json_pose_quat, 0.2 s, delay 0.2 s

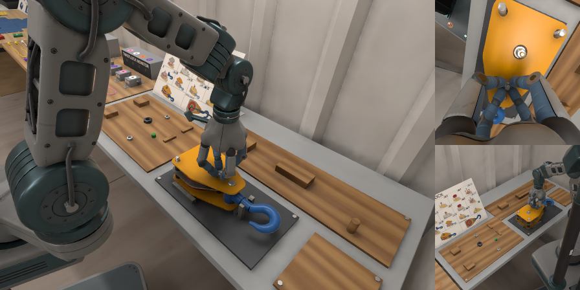R 496 -39 92, 0 0 -100, 99 -14 0, 15, tips 0 -17 156, 18 0 156, 0 17 157, -17 0 156. Base. Camera 252 -461 540, 38 70 -60, 90 -44 5
{"arm": {"position": [0.496, -0.039, 0.092], "rotation": [0.002, -0.755, -0.656, 0.000], "gripper": 0.015, "thumb": [0.000, -0.017, 0.156], "index": [0.018, 0.000, 0.156], "middle": [0.000, 0.017, 0.157], "ring": [-0.017, 0.000, 0.156]}, "base": [0.000, 0.000, 0.000]}

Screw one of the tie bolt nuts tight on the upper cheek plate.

{"arm": {"position": [0.496, -0.039, 0.088], "rotation": [0.002, -0.790, -0.613, 0.000], "gripper": 0.000, "thumb": [0.000, -0.004, 0.149], "index": [-0.002, 0.000, 0.144], "middle": [0.000, -0.004, 0.145], "ring": [0.002, 0.000, 0.145]}}
